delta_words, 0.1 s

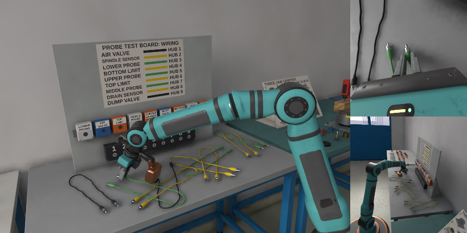R -248 554 971, -42 89 18, 40 0 92, 13. Base. Camera 582, -2 30 95, 100 5 0

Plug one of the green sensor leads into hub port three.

R right 10 up 39 away 12 cw 5 close 13 B500500500
